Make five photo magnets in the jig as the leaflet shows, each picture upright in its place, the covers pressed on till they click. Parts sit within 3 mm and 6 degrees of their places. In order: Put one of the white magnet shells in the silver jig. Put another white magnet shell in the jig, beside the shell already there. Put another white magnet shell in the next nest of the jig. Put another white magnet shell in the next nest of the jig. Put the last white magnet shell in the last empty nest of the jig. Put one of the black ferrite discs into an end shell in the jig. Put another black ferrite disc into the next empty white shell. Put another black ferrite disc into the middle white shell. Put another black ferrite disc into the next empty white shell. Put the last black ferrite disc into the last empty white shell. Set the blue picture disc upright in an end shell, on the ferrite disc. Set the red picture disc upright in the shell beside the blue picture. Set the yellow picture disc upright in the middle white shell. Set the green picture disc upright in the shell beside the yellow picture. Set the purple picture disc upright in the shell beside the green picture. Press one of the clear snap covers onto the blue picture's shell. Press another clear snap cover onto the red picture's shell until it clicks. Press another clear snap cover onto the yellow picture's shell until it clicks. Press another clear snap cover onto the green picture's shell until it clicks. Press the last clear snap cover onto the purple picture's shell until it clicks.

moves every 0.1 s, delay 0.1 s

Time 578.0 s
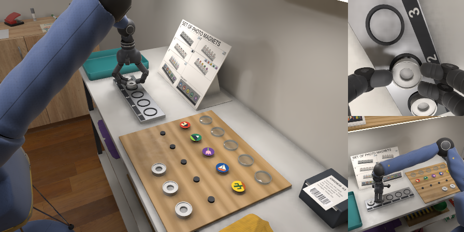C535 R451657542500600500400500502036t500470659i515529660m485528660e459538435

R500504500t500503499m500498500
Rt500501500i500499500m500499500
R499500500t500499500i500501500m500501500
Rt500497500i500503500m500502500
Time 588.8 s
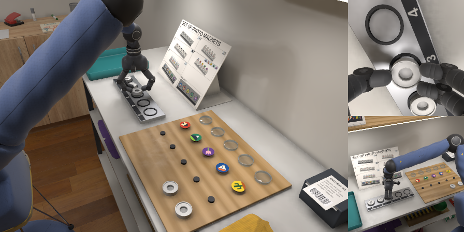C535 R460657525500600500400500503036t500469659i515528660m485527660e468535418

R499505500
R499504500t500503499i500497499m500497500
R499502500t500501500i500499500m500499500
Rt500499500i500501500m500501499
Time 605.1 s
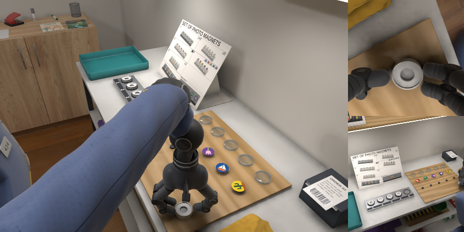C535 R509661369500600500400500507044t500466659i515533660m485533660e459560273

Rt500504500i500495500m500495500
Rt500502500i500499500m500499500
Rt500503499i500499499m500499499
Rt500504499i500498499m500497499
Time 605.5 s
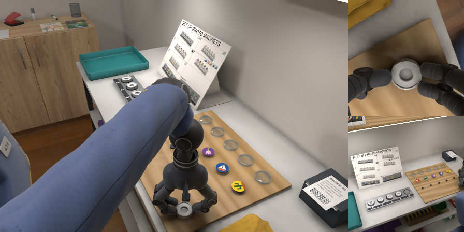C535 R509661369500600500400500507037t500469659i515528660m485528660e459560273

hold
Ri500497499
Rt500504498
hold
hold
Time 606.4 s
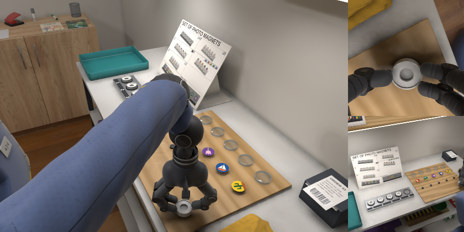C535 R508657370500600500400500507036t500470659i515529660m485528660e459558274

R488482541e509477529
R486489548e513478534
R485494552501499501500e515481537
R485497552e515484538
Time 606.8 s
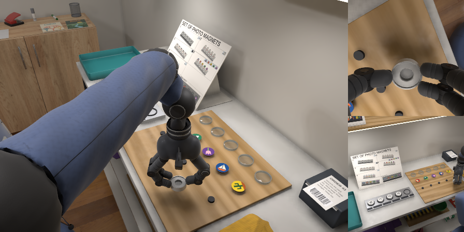C535 R504649386501600499400501507036t500470659i515529660m485528660e462547287

R484499553501499500500e516486540
R484499552e515488540
R485498552e514489541
R485498553e513491542
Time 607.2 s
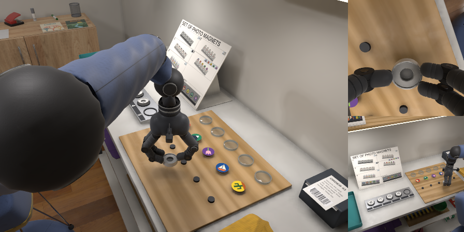C535 R498649409501600499400501506036t500470659i515529660m485528660e469538307

R485499552501499501500e513492543
R485499552e512493543
R484498553502499500500e510494544
R485498552e508496544
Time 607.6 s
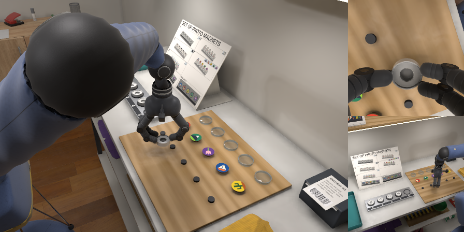C535 R492649432500600499400500505036t500470659i515529660m485528660e474532329

R485498553501499500500e508497547
R485499552e506499547
R485499552e504499546
R485499552501499500500e503500547
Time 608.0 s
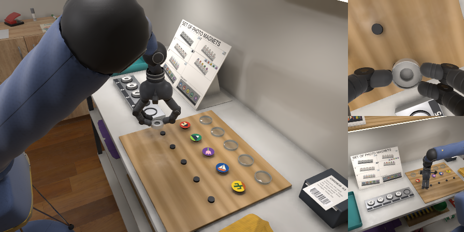C535 R486649456500600499400500504036t500470659i515529660m485528660e476529351

R485499553e502501547
R485501551e501503546
R486505546e501506542
R489510538501499500500e502509535
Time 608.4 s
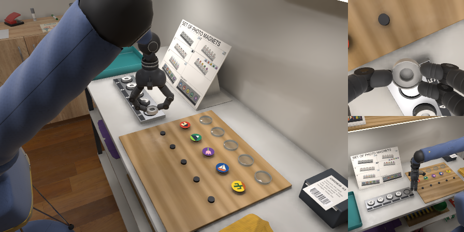C535 R480649479500600499400500503036t500470659i515529660m485528660e476529373

R493513523
R497512509
R499507502
hold
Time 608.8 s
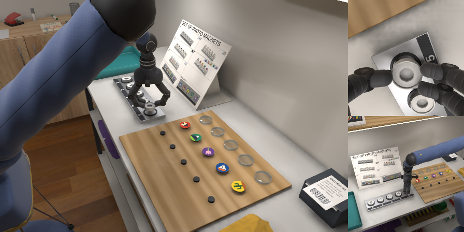C535 R477655490500600499400500502036t500470659i515529660m485528660e477532384

hold
hold
R499500500
R500502500
R500504500
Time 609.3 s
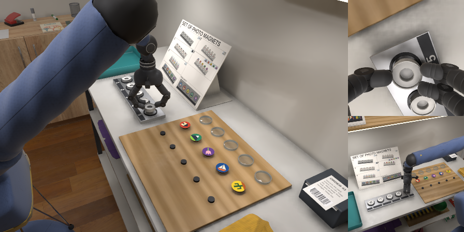C535 R477656490500600500400500502036t500470659i515529660m485528660e478533384

R499505501
R499505501
R499504500t500503499i500498499
Rt500501500i500499500m500499500
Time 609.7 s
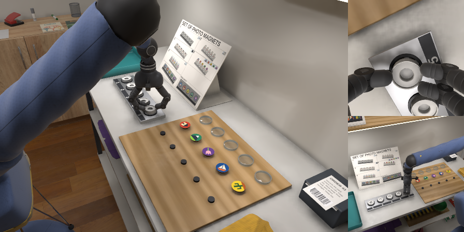C535 R477658490500600500400500502036t500470659i515529660m485528660e479534385

Rt500499500i500501500m500501500
Rt500498500i500502500m500503500
Rt500496500i500504500m500504500
Rm500504500
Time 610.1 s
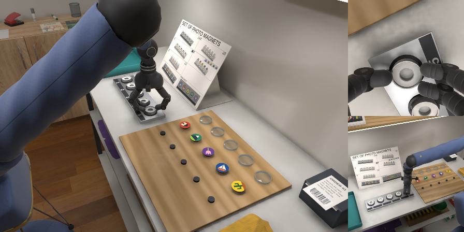C535 R477659490500600500400500502038t500469659i515529660m485529660e479534385

hold
hold
hold
hold
R498491501
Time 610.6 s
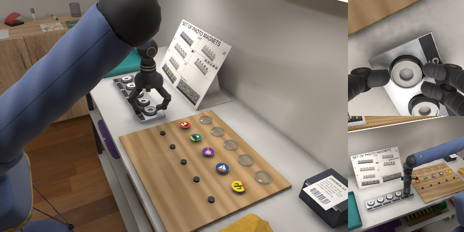C535 R477659490500600500400500502044t500466659i515532660m485533661e479534385

R499483499
R504478488
R510478476500501499500t500502500i500496500m500495500e496489473
R515484465t500509500i500488500m500487500e498492464
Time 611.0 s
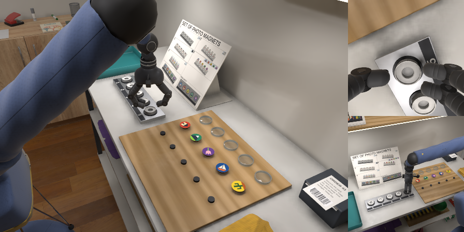C535 R479652486500600500400500503044t500466659i515532660m485533661e477532381

R517492459500501500500t500509500i500488500e502498460
R519498456499502500500t500502499i500500499m500500499e504502458
R518502457499502500500t500503499i500500499m500500499e505505461
R515509463499502500500t500501500i500497500m500498500e506508467
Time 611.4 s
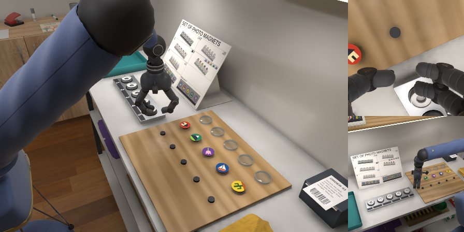C535 R487650468500600501400500505029t500473658i515524660m485524660e477530364

R511515472499502500500t500503500i500496500m500495500e507510477
R507515485t500504500i500496500e508510489
R502513494t500501500i500500499m500499500e507508497
R499507499t500503499i500499499m500499499e504504501
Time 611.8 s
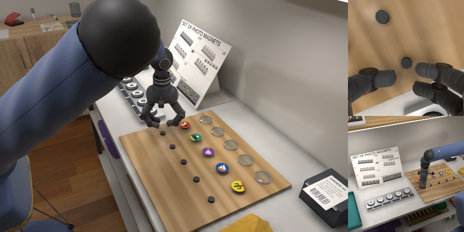C535 R491656457500600500400500507022t500476658i515521660m485521660e480533352

R499501501500501499500t500499500i500500501m500499500
R499498501t500501499i500498500m500498499
R499498500500500500500t500502501i500499501m500500501
Rt500502500i500499500m500499500
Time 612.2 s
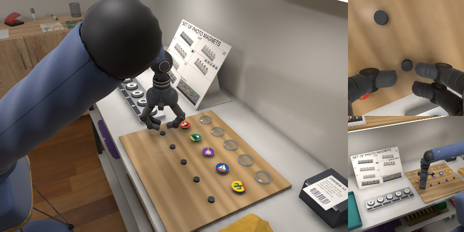C535 R491657457500600500400500508021t500477658i515520660m485519660e481534353

R499500501t500500501m500501500
R498507501t500501500
R498513501
R498512500t500501500
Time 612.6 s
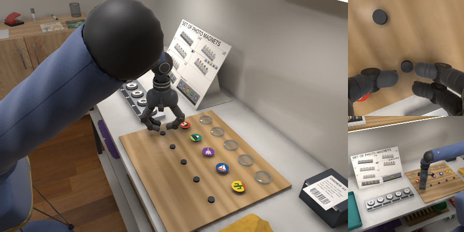C535 R491660457500600500400500508019t500478658i515520660m485520660e481535353

R498507500
R499502500
hold
Rt500504500i500496500m500496500
Rt500505500i500495500
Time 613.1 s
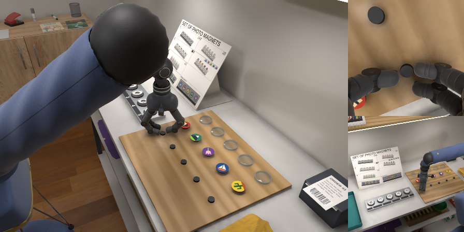C535 R491663457500600500400500508019t500479658i515520660m485520660e483537354

Rm500496500
Rt500503500i500496500m500496500
Rt500500499i500499499m500499500
Rt500501498i500498498
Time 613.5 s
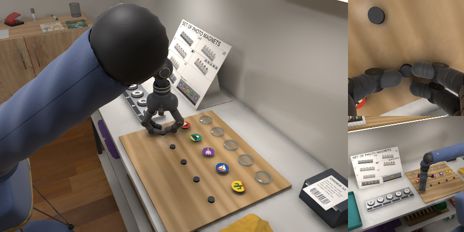C535 R491663457500600500400500508011t500483659i515517661m485516660e483537354

Rm500500499
Rt500503499i500496499m500499500
Rm500498499
hold
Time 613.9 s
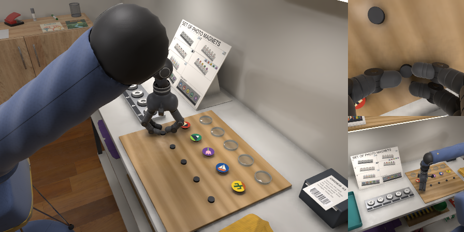C535 R491663457500600500400500508011t500482658i515517660m485515659e483537354

hold
R498490501i500496498
R497481503
R493474513e490487508
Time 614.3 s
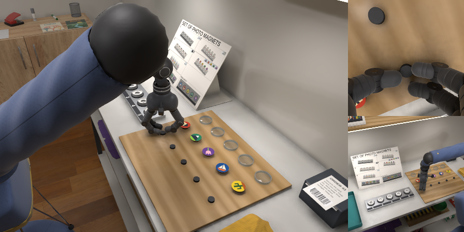C535 R491661457500600500400500508010t500483659i515517661m485514659e482536353

R487472526e489485520
R481478539e492489533
R477486546e495494542
R476492549e496497546
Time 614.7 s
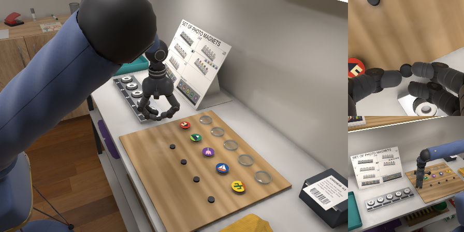C535 R486651468500600500400500508010t500483659i515517661m485514659e478530362

R475495550e495499546
R475498549e495502546
R475499550e494504547
R476499550e492504546
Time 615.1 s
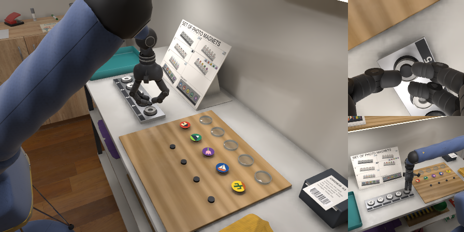C535 R476649490500600500400500508010t500483659i515517661m485514659e475529383

R475499549e490505545
R475499549e488506545
R476499549e487507545
R476499550e485508546
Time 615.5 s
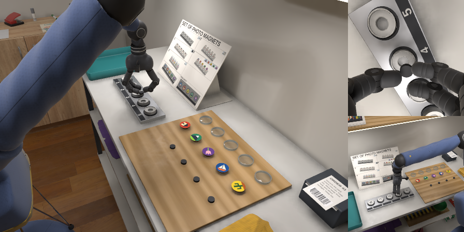C535 R466649512500600499400500508010t500483659i515517661m485514659e469530405

R475499550501499500500e482508546
R475499549e480509545
R475499549e478510545
R475499550e475511546
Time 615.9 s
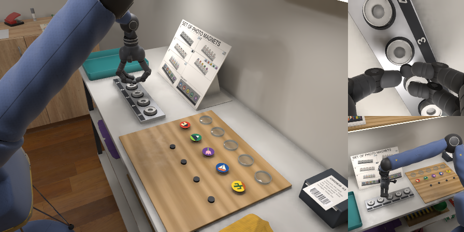C535 R456649534500600499400500507010t500483659i515517661m485514659e461533425

R476500549e474513544
R479504544e477515540
R482509535e481515534
R489512522
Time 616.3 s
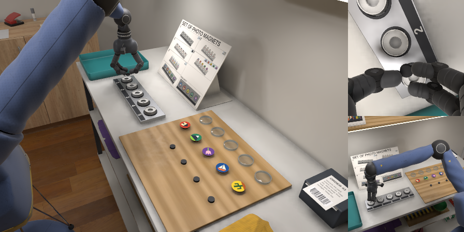C535 R446650555500600499400500507010t500483659i515517661m485514659e449538445

R495512509
R499507502
hold
hold
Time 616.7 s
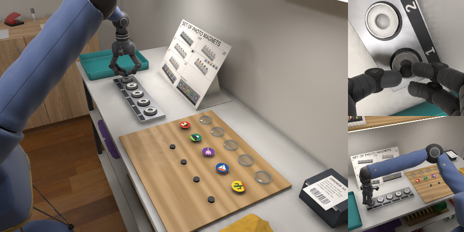C535 R443655562500600500400500507010t500483659i515517661m485514659e446542452

hold
hold
hold
R500499498
hold
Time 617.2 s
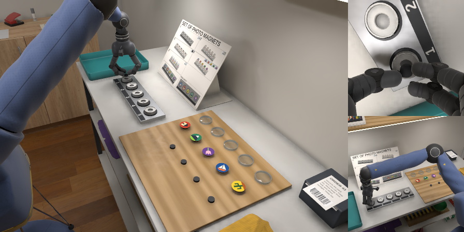C535 R443655562500600500400500507010t500483659i515517661m485514659e447542451

hold
hold
R499503499
R499507499
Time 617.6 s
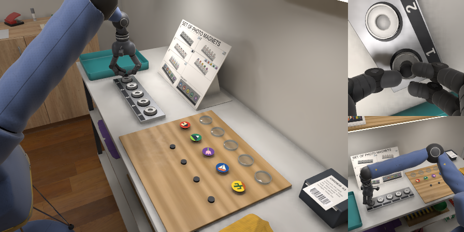C535 R443655562500600500400500507010t500483659i515517661m485514659e447542451

R499507500
R499504500t500502499
R499502499t500501500i500499499
Rt500499500i500501500m500501500
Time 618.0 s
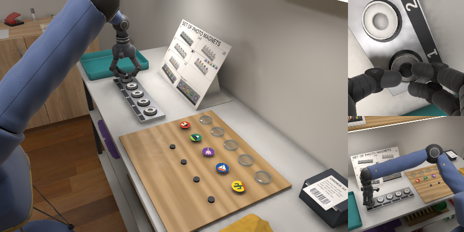C535 R443658562500600500400500507010t500483659i515517661m485514659e448543452

Rt500498500i500503500m500502500
Rt500496500i500504500m500504500
Rm500505501
hold
